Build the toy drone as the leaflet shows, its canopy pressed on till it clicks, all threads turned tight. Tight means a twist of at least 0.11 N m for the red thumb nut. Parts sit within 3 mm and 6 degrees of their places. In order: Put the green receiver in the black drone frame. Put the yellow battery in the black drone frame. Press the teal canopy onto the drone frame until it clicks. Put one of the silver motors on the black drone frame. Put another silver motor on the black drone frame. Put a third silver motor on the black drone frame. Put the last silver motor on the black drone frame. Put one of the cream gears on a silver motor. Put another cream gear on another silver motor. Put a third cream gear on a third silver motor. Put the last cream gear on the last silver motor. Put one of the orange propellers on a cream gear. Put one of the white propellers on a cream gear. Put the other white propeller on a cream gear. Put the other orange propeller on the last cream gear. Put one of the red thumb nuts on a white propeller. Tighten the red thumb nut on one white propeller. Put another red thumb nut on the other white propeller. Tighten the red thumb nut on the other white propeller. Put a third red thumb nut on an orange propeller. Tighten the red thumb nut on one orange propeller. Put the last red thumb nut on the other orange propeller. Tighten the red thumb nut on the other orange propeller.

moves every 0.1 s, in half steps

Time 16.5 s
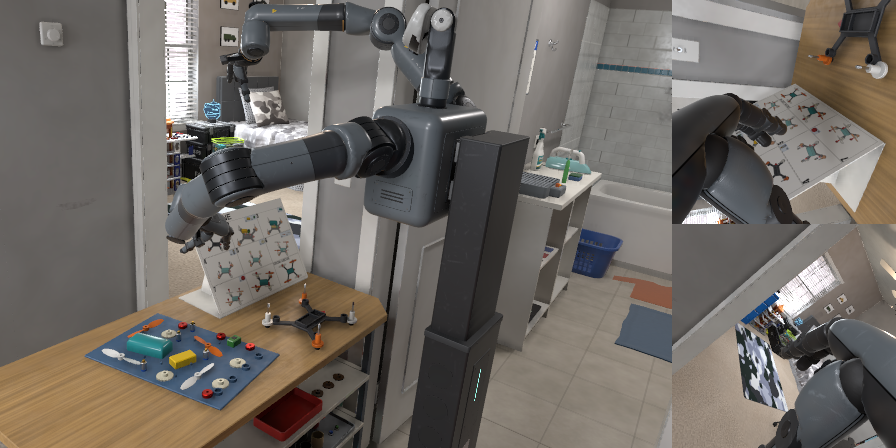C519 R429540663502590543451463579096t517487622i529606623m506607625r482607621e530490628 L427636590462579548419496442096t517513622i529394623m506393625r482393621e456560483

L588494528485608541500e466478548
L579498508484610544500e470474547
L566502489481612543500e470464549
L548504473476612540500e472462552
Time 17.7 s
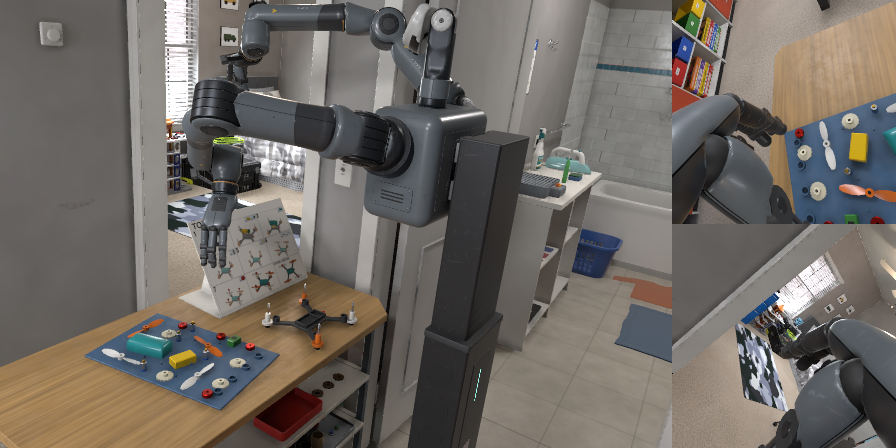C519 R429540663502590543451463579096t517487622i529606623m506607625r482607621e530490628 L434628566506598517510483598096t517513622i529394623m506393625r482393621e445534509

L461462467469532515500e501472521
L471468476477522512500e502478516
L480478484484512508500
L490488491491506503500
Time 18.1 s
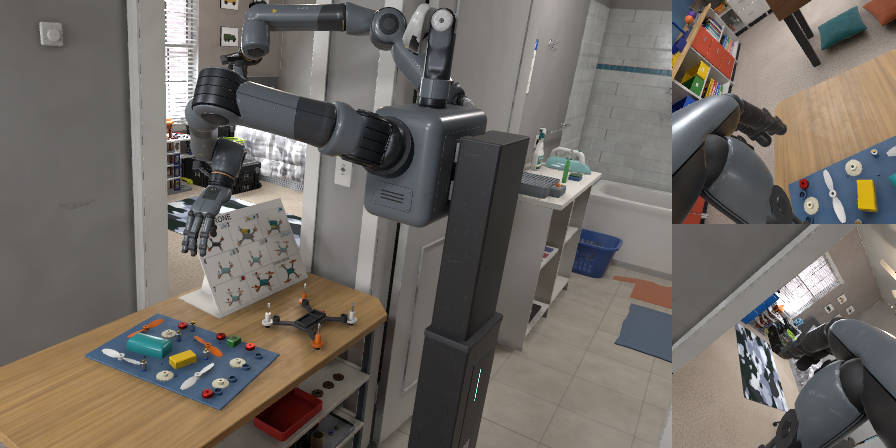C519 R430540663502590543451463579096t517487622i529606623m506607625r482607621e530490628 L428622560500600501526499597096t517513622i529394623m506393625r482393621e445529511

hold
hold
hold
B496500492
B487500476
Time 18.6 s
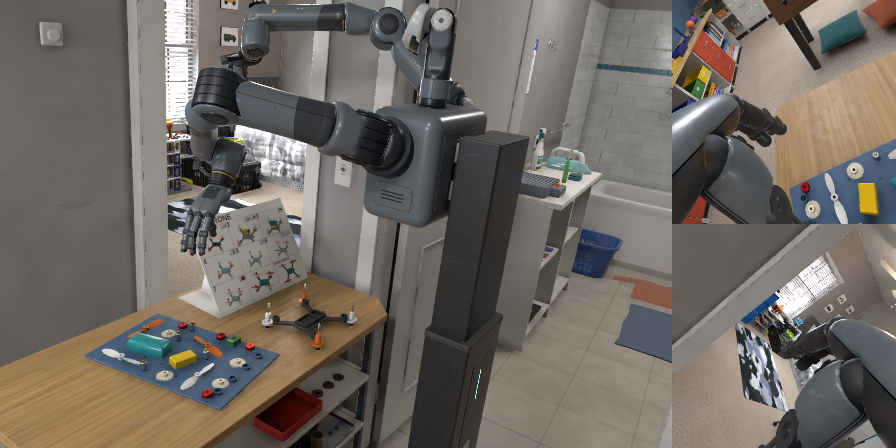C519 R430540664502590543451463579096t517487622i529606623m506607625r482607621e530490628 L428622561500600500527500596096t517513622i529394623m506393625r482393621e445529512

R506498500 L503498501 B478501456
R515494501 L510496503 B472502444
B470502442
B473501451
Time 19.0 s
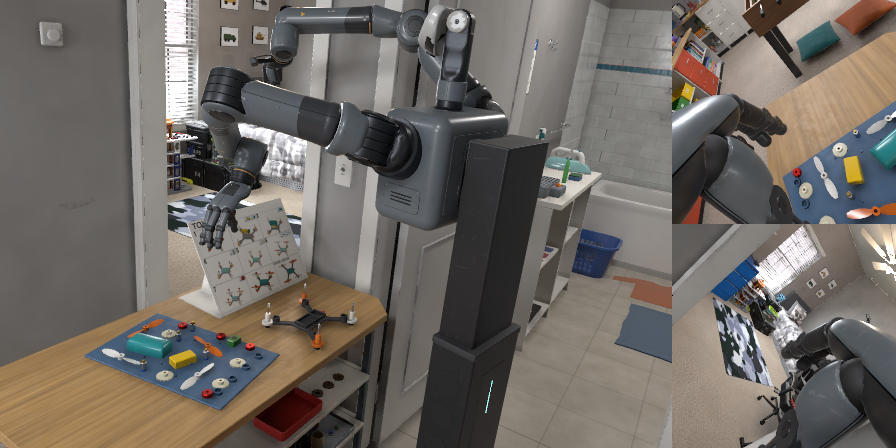C519 R458540676509590542464463586096t517487622i529606623m506607625r482607621e551490625 L439622575500600500541500591096t517513622i529394623m506393625r482393621e448529524

B480501466
B490500484
R479506497 L485506495
hold
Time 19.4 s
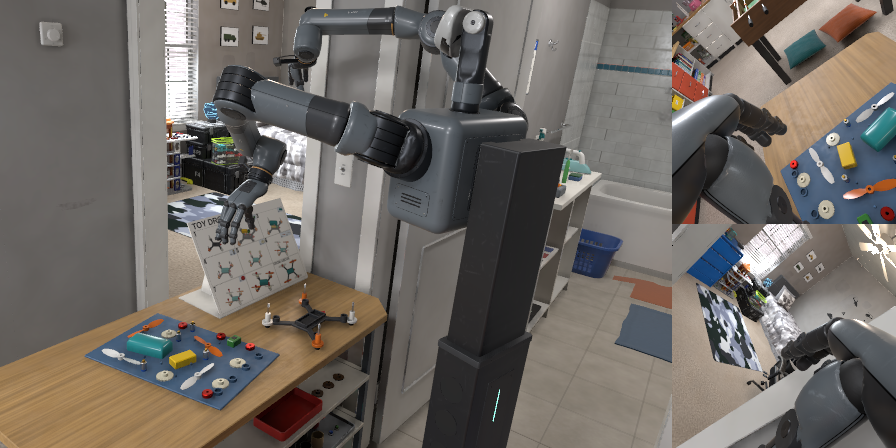C519 R470539679511590542470463588096t517487622i529606623m506607625r482607621e560490623 L445622579500600500547500588096t517513622i529394623m506393625r482393621e450529528

hold
hold
hold
hold
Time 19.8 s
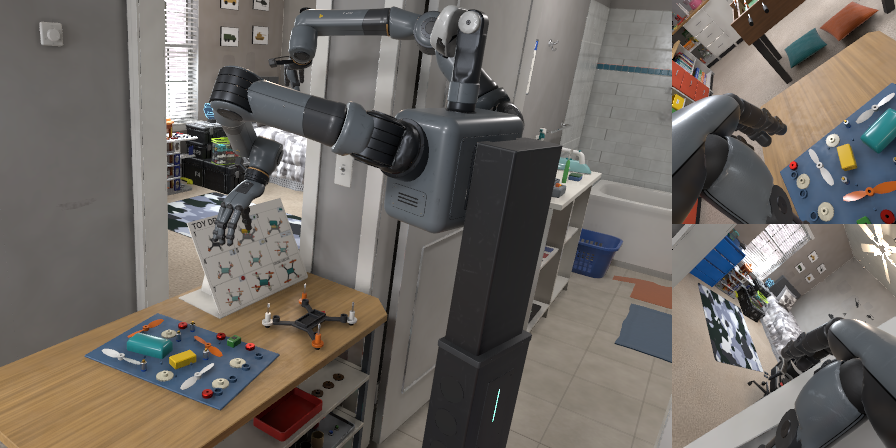C519 R469540679511590542470463588096t517487622i529606623m506607625r482607621e559490623 L444622579500600500547500588096t517513622i529394623m506393625r482393621e450529528

hold
hold
hold
hold
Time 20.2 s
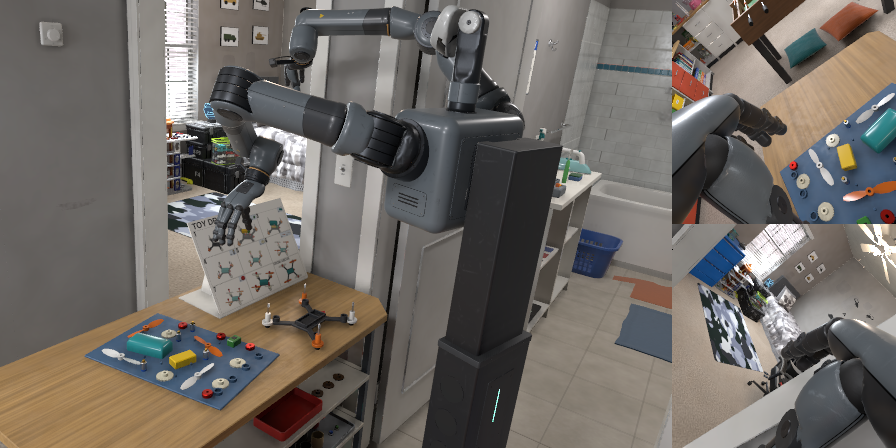C519 R469540679511590542470463588096t517487622i529606623m506607625r482607621e559490623 L444622579500600500547500588096t517513622i529394623m506393625r482393621e450529528

R504502500 L503502501
R504512500e500514500 L504512500e500514500
R502526499e500528500 L502524499e500526500
R497536499e500538500 L497536499e501536497
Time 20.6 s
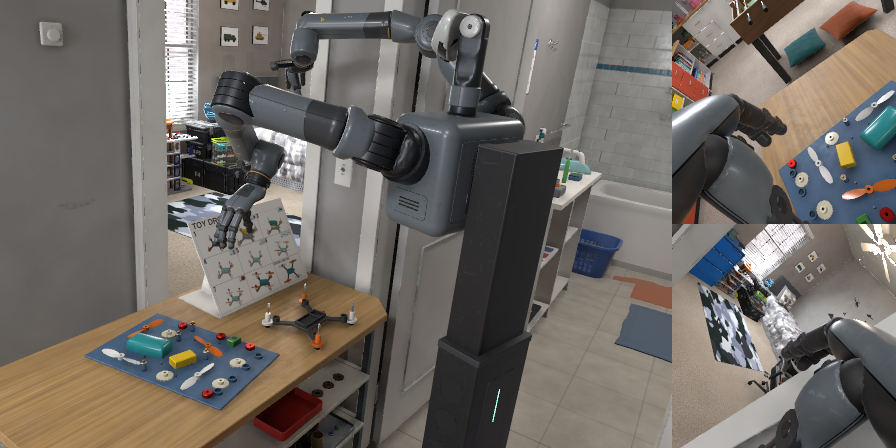C519 R470543679511590542470463588096t517487622i529606623m506607625r482607621e559494623 L445625579500600500547500588096t517513622i529394623m506393625r482393621e450532528

R497544502e500540500 L497544499e500542500
R498554501e498542501 L500554500e498546504
R502548499e498540501 L501548502e499544503
R503538501e500540500 L500540500e500540500
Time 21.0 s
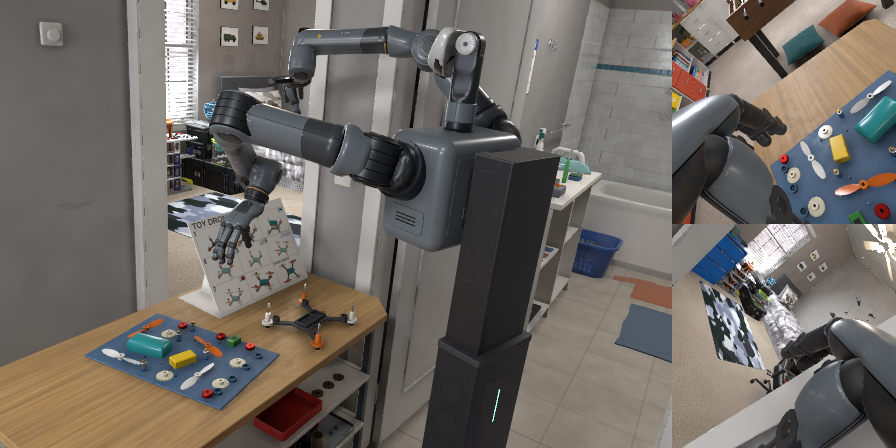C519 R469554679511590542470463588096t517487622i529606623m506607625r482607621e559503623 L444636579500600500547500588096t517513622i529394623m506393625r482393621e450541529

R503536501e500540500 L502538499e500538500
R502536499e500540500 L502536499e502538499
R499538498e500540500 L500538500e501540497
R500540500e500540500 L500540500e500542500
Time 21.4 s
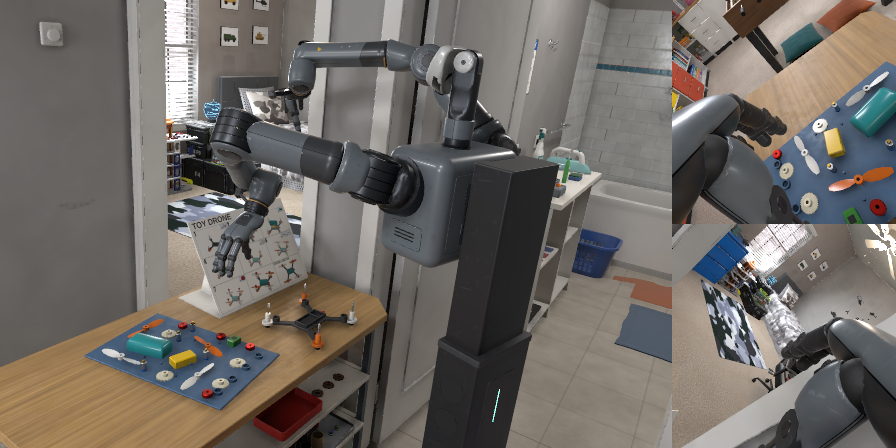C519 R469561679511590542470463588096t517487622i529606623m506607625r482607621e559511623 L444643579500600500547500588096t517513622i529394623m506393625r482393621e450550528

R500540500e500540500 L500538500e500540500
R500540500e500540500 L500538500e500540500
R502540499e500540500 L500540500e500540500
R502540499e500540500 L500540500e500540500
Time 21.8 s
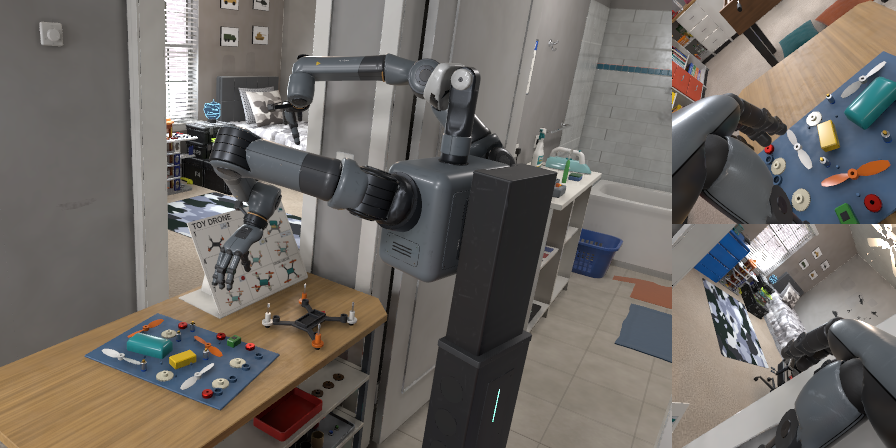C519 R469571679511590542470463588096t517487622i529606623m506607625r482607621e559520623 L444653579500600500547500588096t517513622i529394623m506393625r482393621e450559528

R500536500e500540500 L500538500e500538500
R501538502e500540500 L502538499e500538500
R501540502e500540500 L502540499e500540500
R500538500e500540500 L500538500e500540500
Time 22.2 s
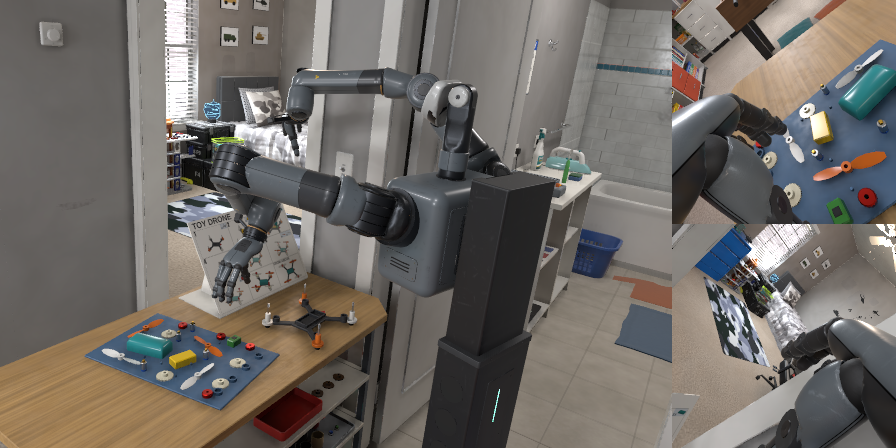C519 R469580679511590542470463588096t517487622i529606623m506607625r482607621e559529623 L444662579500600500547500588096t517513622i529394623m506393625r482393621e450568528

R500538500e500540500 L500538500e500540500
R502532499e502538499 L500532500e501538497
R502522499e502532499 L500522500e501530494
R500510500 L500510500
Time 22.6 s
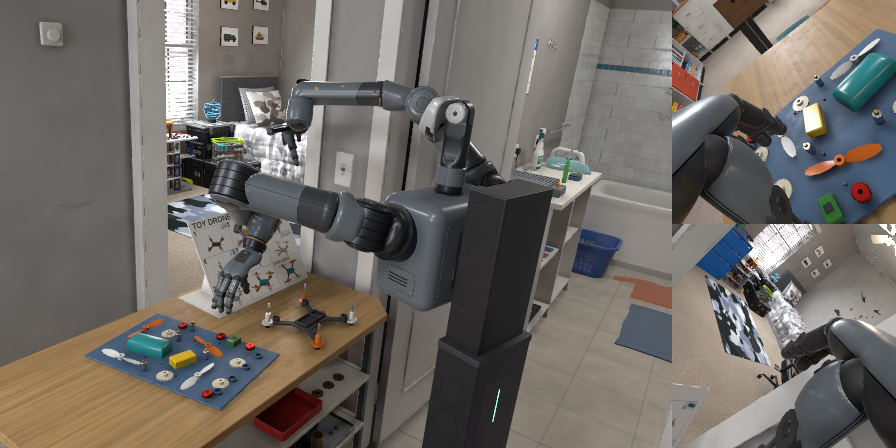C519 R469587679511590542470463588096t517487622i529606623m506607625r482607621e559537623 L444669579500600500547500588096t517513622i529394623m506393625r482393621e450576528

hold
hold
R502502499
hold
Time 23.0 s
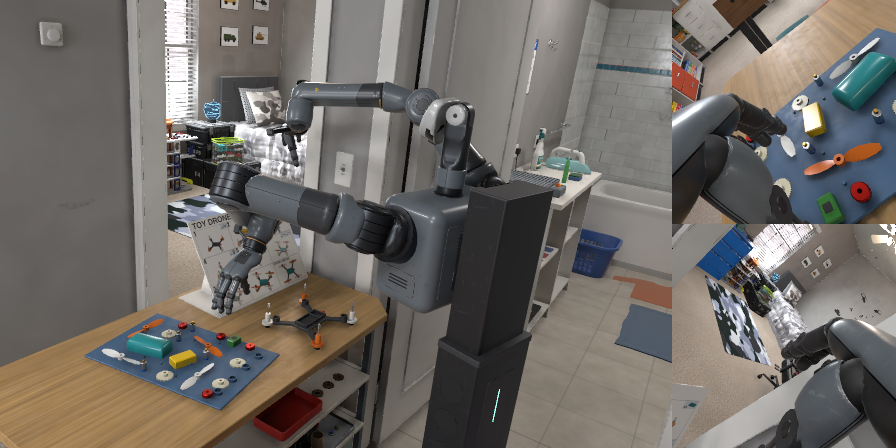C519 R469587679511590542470463588096t517487622i529606623m506607625r482607621e559538623 L444669579500600500547500588096t517513622i529394623m506393625r482393621e450576528

hold
hold
Lr501513502
Lr503539495
Lr505561469
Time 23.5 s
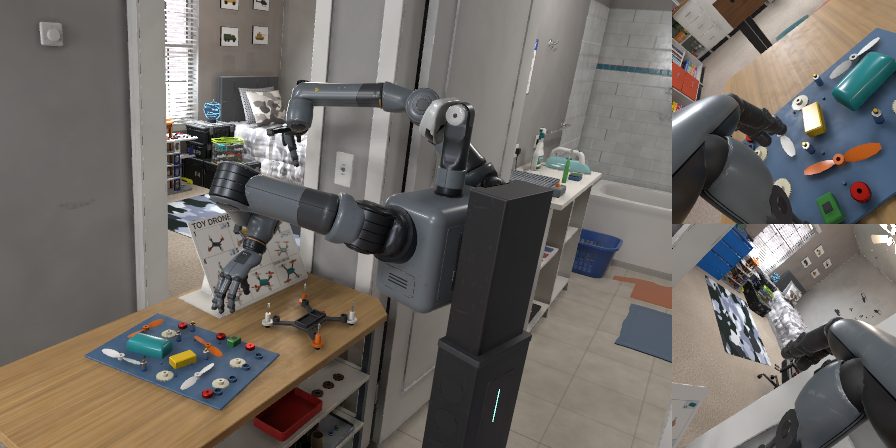C519 R469587679511590542470463588096t517487622i529606623m506607625r482607621e559538623 L444670579500600500547500588096t517513622i529394623m506393625r485421620e450576528

Lr503550450
Lr501526456
hold
hold
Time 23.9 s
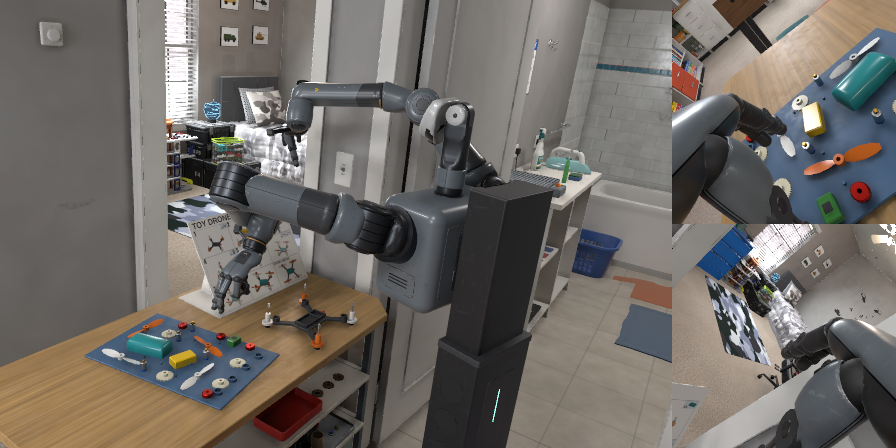C519 R469587679511590542470463588096t517487622i529606623m506607625r482607621e559538623 L444670579500600500547500588096t517513622i529394623m506393625r487460571e450576528

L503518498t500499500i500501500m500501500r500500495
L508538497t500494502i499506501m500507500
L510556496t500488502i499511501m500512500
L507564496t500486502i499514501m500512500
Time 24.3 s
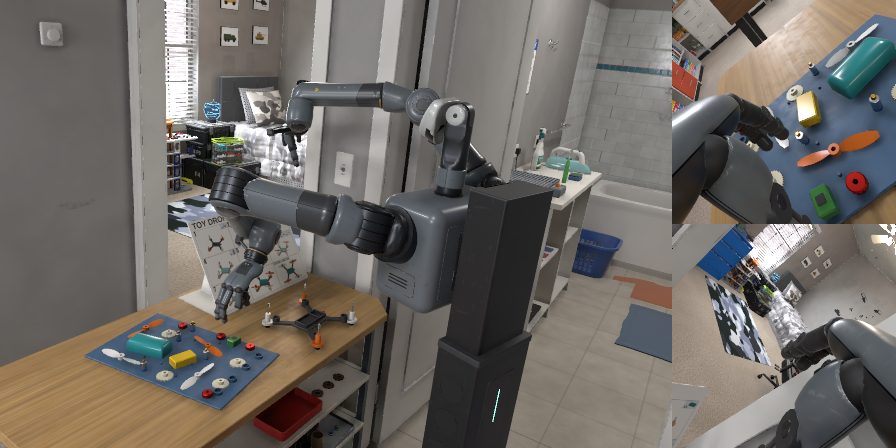C519 R469587679511590542470463588096t517487622i529606623m506607625r482607621e559538623 L446679578500600500547500588085t517504624i528403625m506402625r487460567e450580530

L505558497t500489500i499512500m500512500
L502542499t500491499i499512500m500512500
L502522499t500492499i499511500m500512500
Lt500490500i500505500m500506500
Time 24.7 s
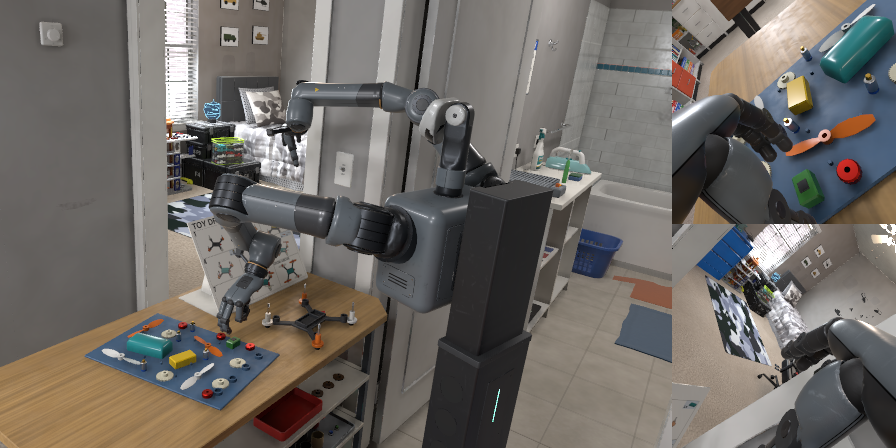C519 R469587679511590542470463588096t517487622i529606623m506607625r482607621e559538623 L446687578500600500547500588058t517492623i527418625m506417625r487460567e449585533

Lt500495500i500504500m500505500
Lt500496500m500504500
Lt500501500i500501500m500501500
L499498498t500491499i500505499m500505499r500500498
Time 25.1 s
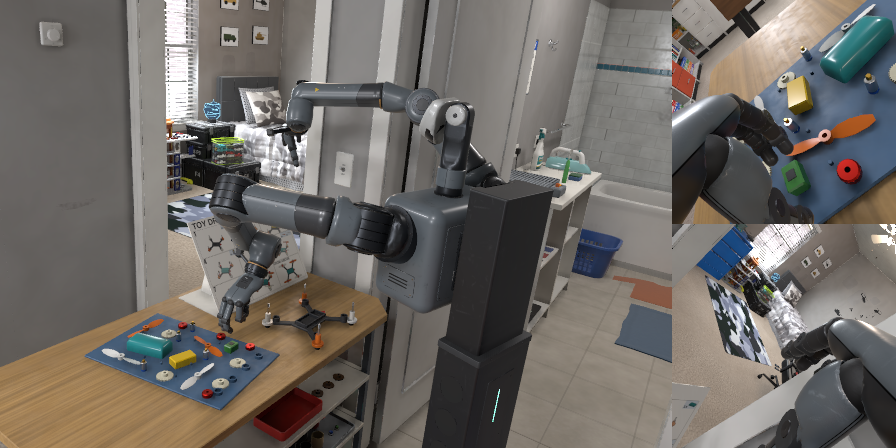C519 R469587679511590542470463588096t517487622i529606623m506607625r482607621e559538623 L446686578500600500547500588051t517488624i527420625m506420625r487460567e449585533

L498492485t500499500i500501500m500501500r500499500
L497488469t500489499i500506500m500506499r500500499
L496498467t500502500i500498500m500499500r500500501
L495510473
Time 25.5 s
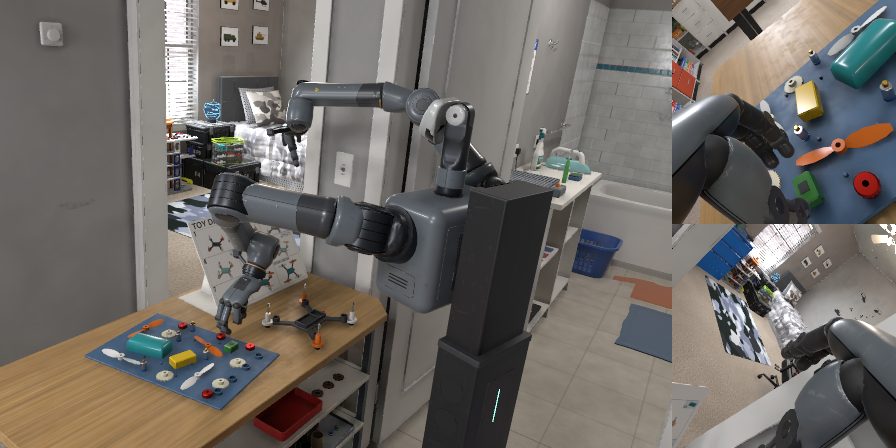C519 R469587679511590542470463588096t517487622i529606623m506607625r482607621e559538623 L445686572500600500547500588042t517482623i526423624m506423624r487460566e449583528

L498510485
hold
hold
hold
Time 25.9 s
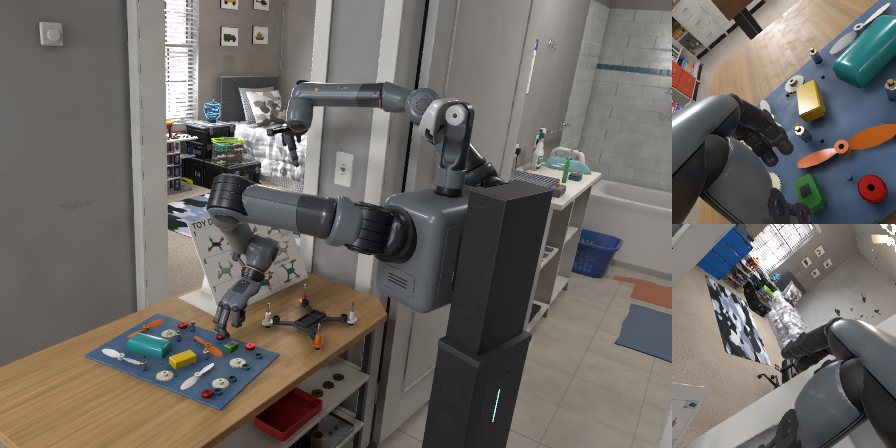C519 R469587679511590542470463588096t517487622i529606623m506607625r482607621e559538623 L445686571500600500547500588047t517485623i527421624m506421624r487460567e449583527

L502508499
L501516497
L501520497499498503500
L500522500
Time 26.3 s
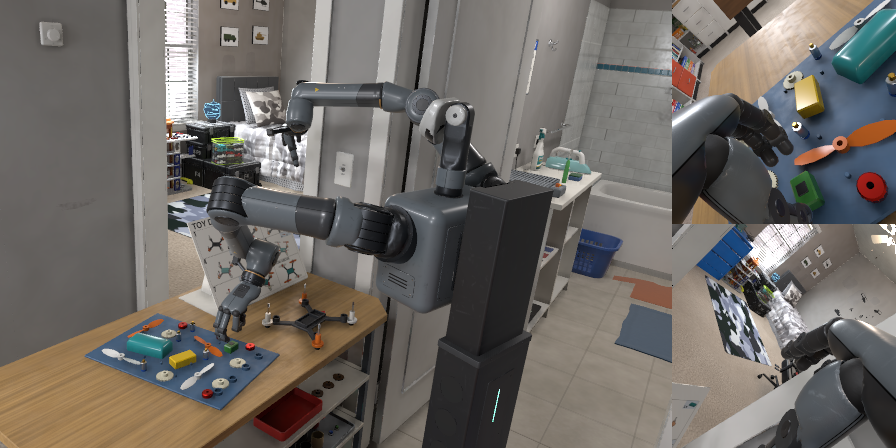C519 R469587679511590542470463588096t517487622i529606623m506607625r482607621e559538623 L445689571500600500546500589047t517485623i527421624m506421624r487460567e449585529

L500522500
L502522499
L502520499
L500518500
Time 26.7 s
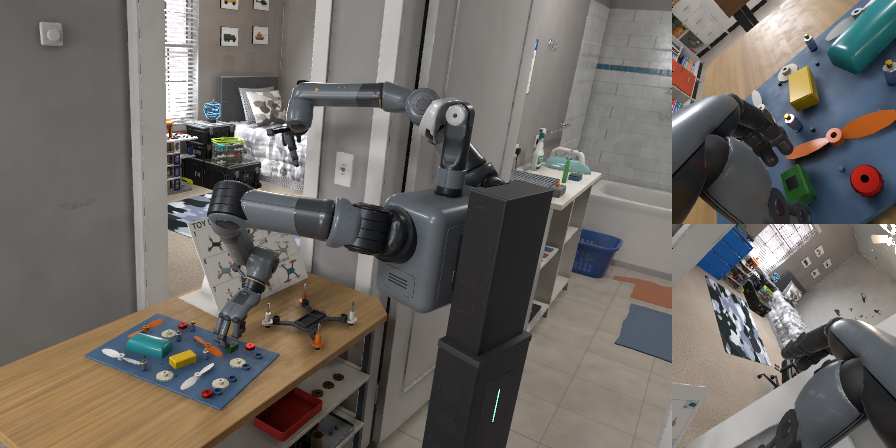C519 R469587679511590542470463588096t517487622i529606623m506607625r482607621e559538623 L445695571499600500546500589047t517485623i527421624m506421624r487460567e449588531

L500514500
L500510500
hold
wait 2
Lt500495500i500505500m500504500
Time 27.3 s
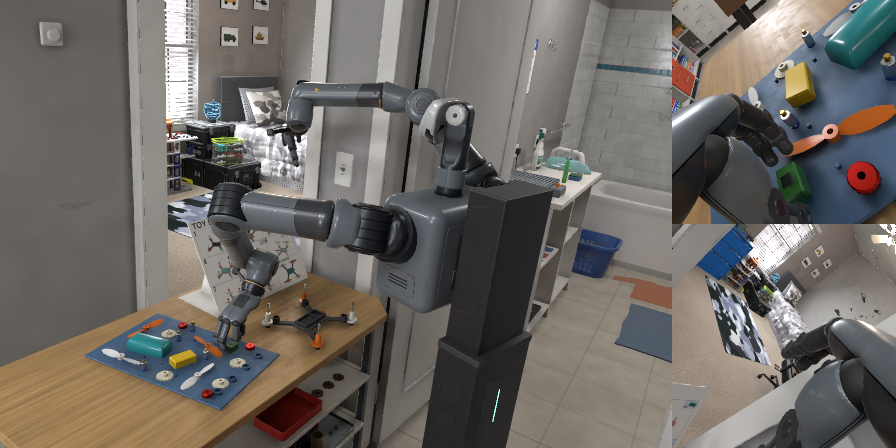C519 R469587679511590542470463588096t517487622i529606623m506607625r482607621e559538623 L445697570499600500546500589047t517485623i527421624m506421624r487460567e449589531

hold
Lm500504500
Lt500496500i500504500m500504500
Li500504500m500504500
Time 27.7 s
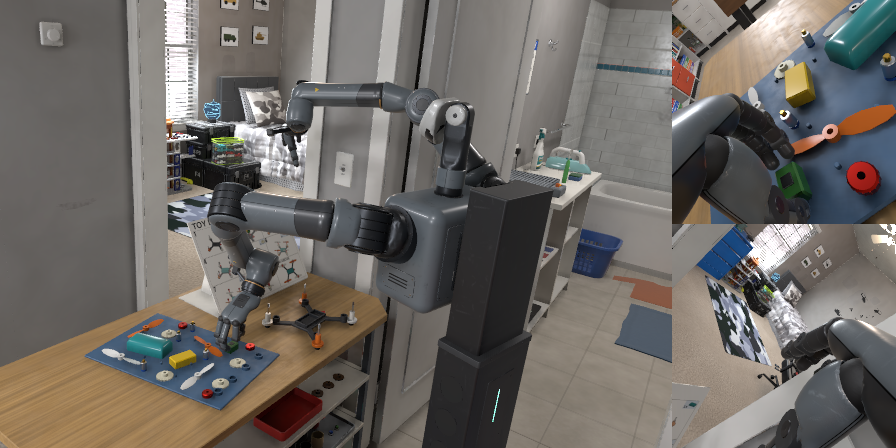C519 R469587679511590542470463588096t517487622i529606623m506607625r482607621e559538623 L445696571499600500546500589037t517480623i526426624m506426624r487460567e449589531

Lt500497500i500504500m500504500
Lt500497500i500504500m500504500
Lt500497500i500504500m500504500
Lt500501500i500504500m500499500
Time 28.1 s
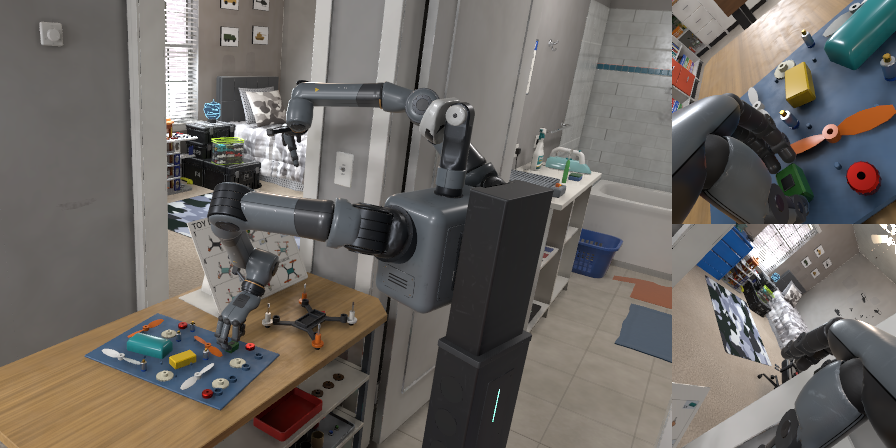C519 R469587679511590542470463588096t517487622i529606623m506607625r482607621e559538623 L445696571499600500546500589031t517478623i526431624m506430624r487460567e449589531

Lt500496500i500501500m500501500
Lt501486497i500505499m500506498r500500498
Lt502476493i499509497m500511496r500500497
L501492502t502475493i499511497m500511496
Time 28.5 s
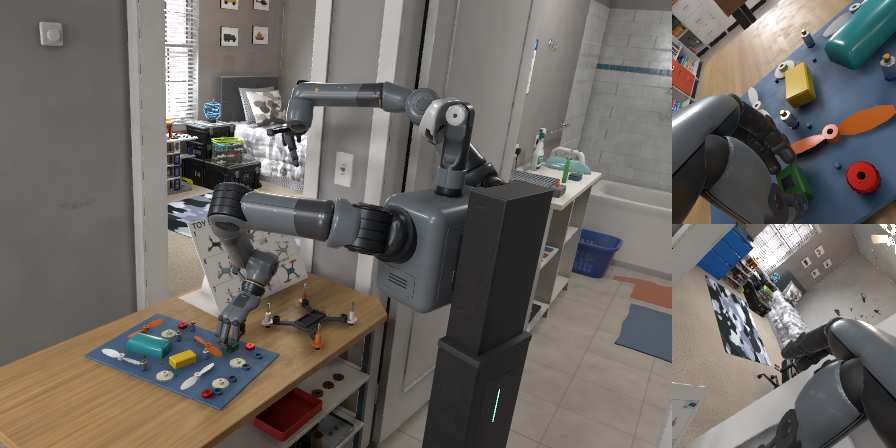C519 R469587679511590542470463588096t517487622i529606623m506607625r482607621e559538623 L445696571499600500546500589028t517476623i525431625m506431624r487460566e449589531

L503476501t502481495m500510497r500500497
L513464509500506500500r500500497e503476501
L530452526498518501500t502486496
L553452547496536505500t502485495m500509497r500500497
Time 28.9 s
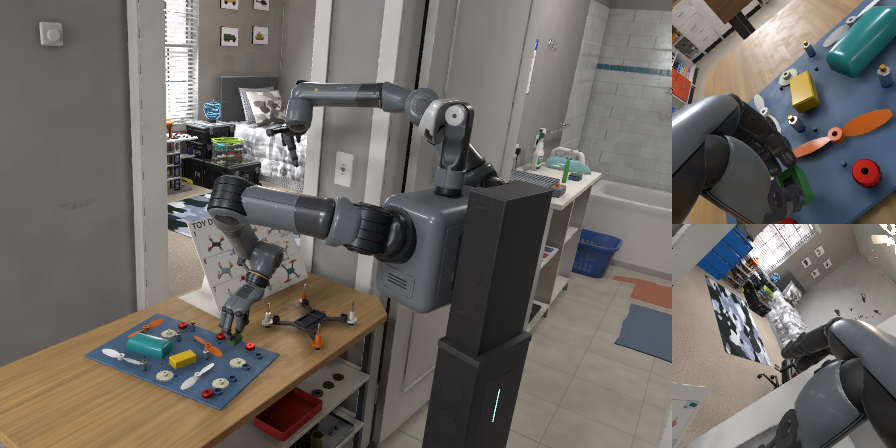C519 R469587679511590542470463588096t517487622i529606623m506607625r482607621e559538623 L448689573499600500552501586017t517469622i525436623m506434624r487460562e449584532

L573460563495556508500
L581470572494566509500t502483494i499507498m500510496r500499497
L584478573491570508500
L584484573489572509500t502482493i499508498m500511496r500499498
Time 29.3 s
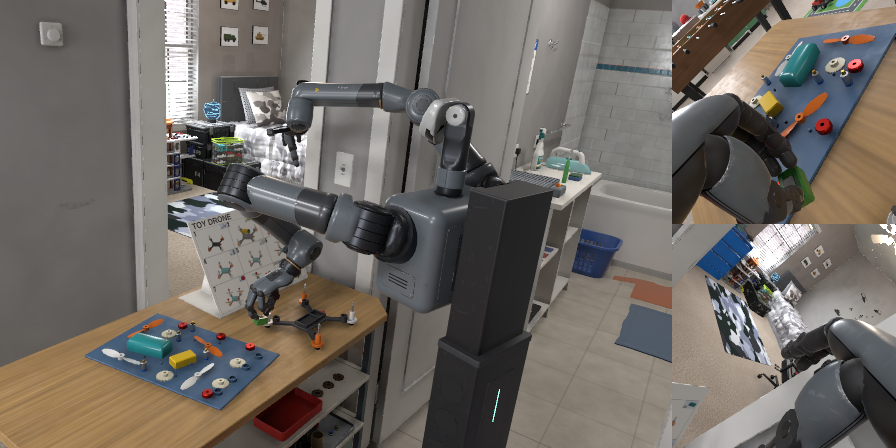C519 R469587679511590542470463588096t517487622i529606623m506607625r482607621e559538623 L462682586494600498581506558017t517469622i525437623m506433624r487459559e452581547

L582488571489570509500
L581492569490570506500
L581496569487570506500r500499499
L582500571485570507500
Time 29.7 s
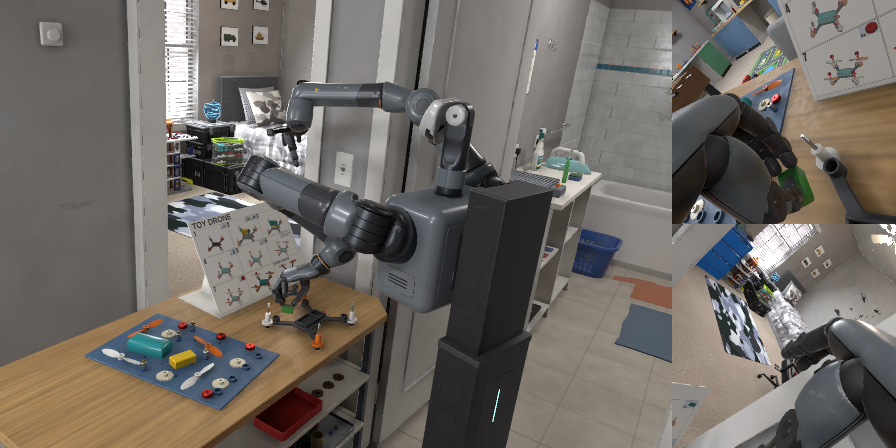C519 R469587679511590542470463588096t517487622i529606623m506607625r482607621e559538623 L480680601486599495599514506017t517469622i525437624m506433624r487458557e461580565

L582504574485570507500
L578512567486564504500
L568520559488552503500
L548526543492536503500
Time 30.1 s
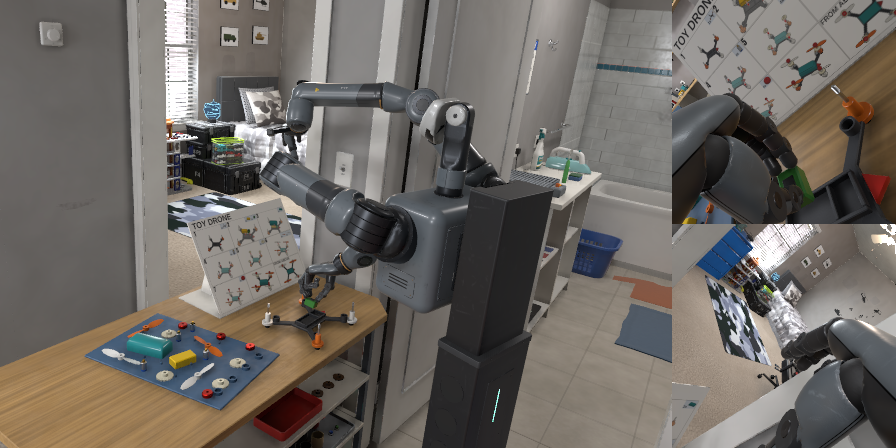C519 R469587679511590542470463588096t517487622i529606623m506607625r482607621e559538623 L499683618479597493586515452017t517469622i525437624m506433624r486458557e472580579

L524532523
L507528507502504499500
L501514502
hold
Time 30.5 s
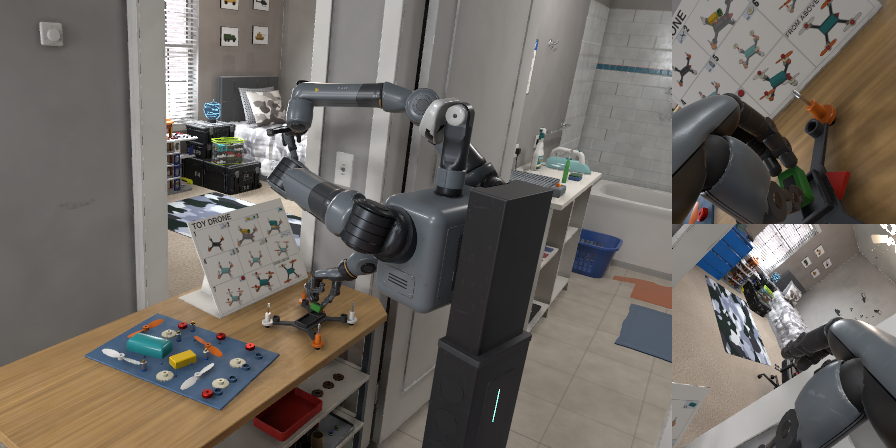C519 R469587679511590542470463588096t517487622i529606623m506607625r482607621e559538623 L502688621478597494582515445017t517469622i525437624m506433624r486458557e475584583

hold
hold
hold
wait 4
L503500501502500503500
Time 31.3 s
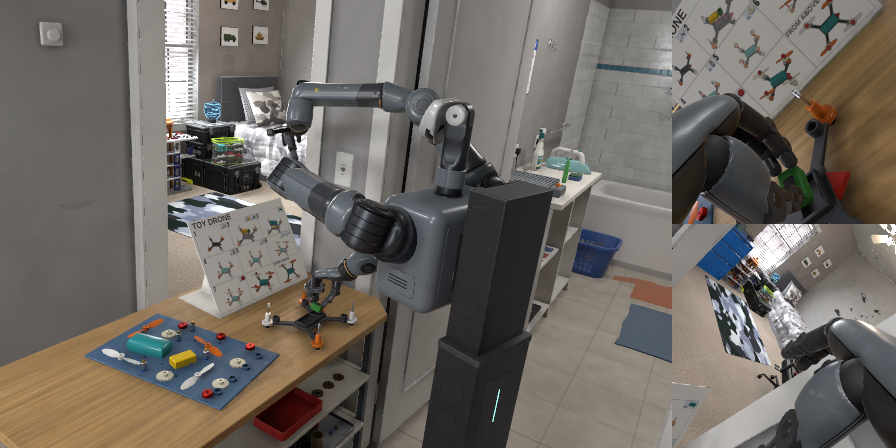C519 R469587679511590542470463588096t517487622i529606623m506607625r482607621e559538623 L502688621478597494582515445017t517469622i525437624m506433624r486458557e475584583

L506502501504500507500
L508502502505500508500
L510502501505500508500
L511502498504500507500
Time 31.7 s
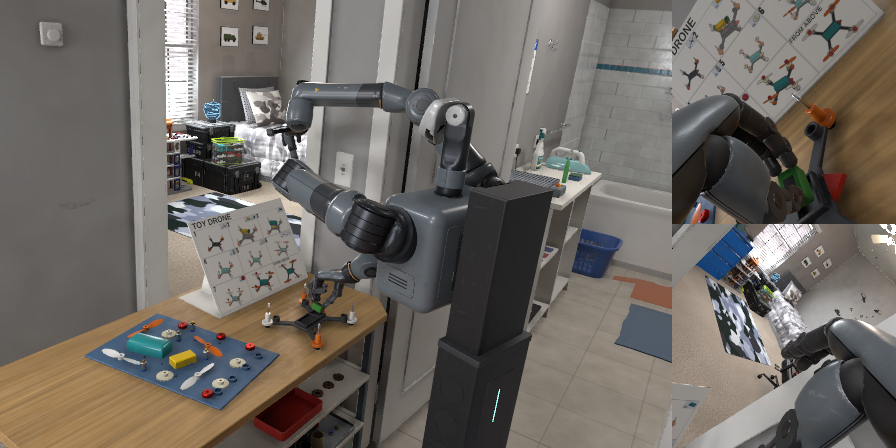C519 R469587679511590542470463588096t517487622i529606623m506607625r482607621e559538623 L503688622473596497581521446017t517469622i525437624m506433624r486458557e478585585

L509502499503500505500
L507502500
L506502498
hold
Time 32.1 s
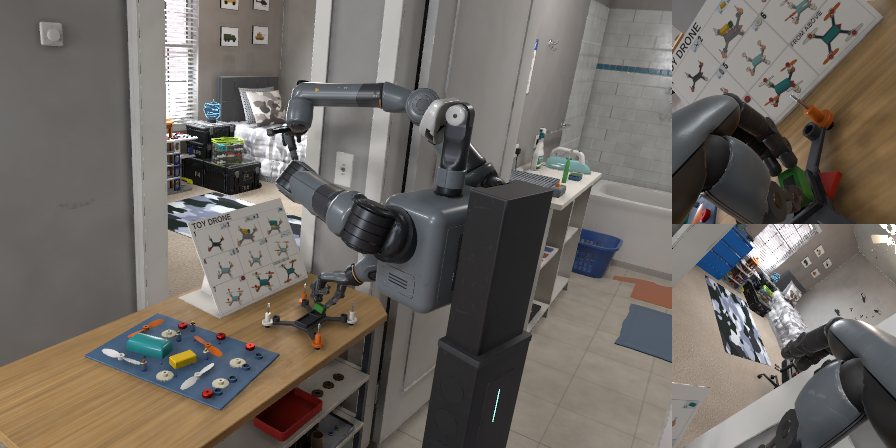C519 R469587679511590542470463588096t517487622i529606623m506607625r482607621e559538623 L505689622470596499581524446017t516469622i525437624m506433624r486458557e480587587

hold
hold
L497502499501500497500
L493504497503500493500
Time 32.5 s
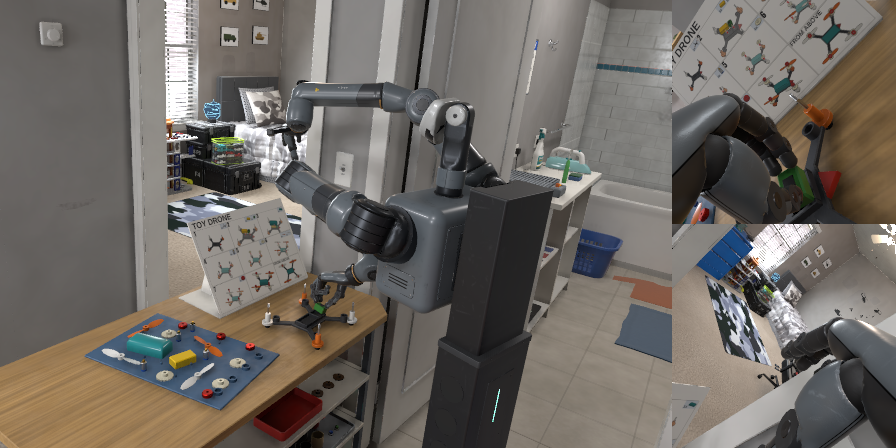C519 R469587679511590542470463588096t517487622i529606623m506607625r482607621e559538623 L505689621472596499581523446017t516468622i525437624m506433624r486458557e480587587

L491504494507500489500
L489504493510500482500
L489506493512500478500
L489506493512500481500
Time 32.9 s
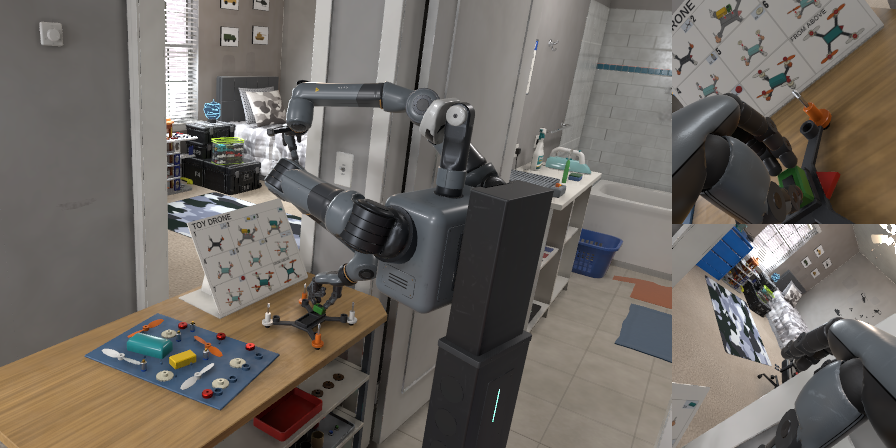C519 R469587679511590542470463588096t517487622i529606623m506607625r482607621e559538623 L503689621485599507584516448017t516468622i525436624m506433625r486458557e474585581

L491508494508500486500
L492510495505500492500
L495512496
L495514496
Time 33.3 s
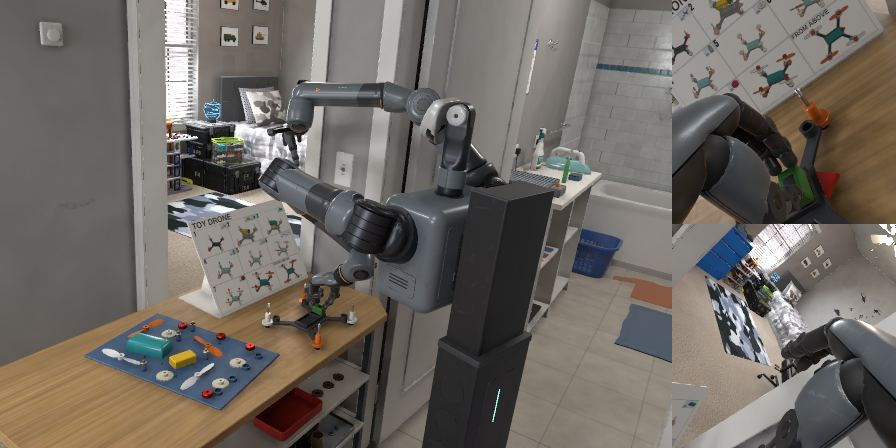C519 R470587679511590542470463588096t517487622i529606623m506607625r482607621e559538623 L503689620491599511585514449017t516468622i525436624m506432625r486458557e470584578

hold
hold
L496508498
L495502496
L495496496
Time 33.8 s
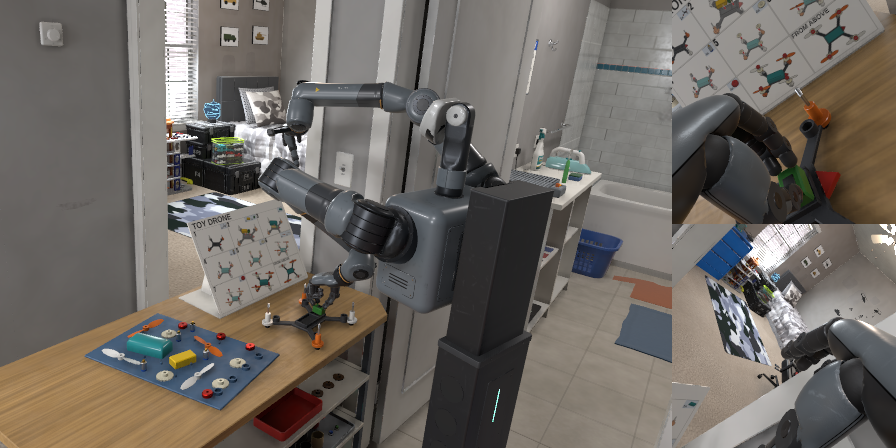C519 R469587679511590542470463588096t517487622i529606623m506607625r482607621e559538623 L503689620491599510585513449017t517468621i525436624m506432625r486458557e470584578

L496494498
L500494500
hold
hold
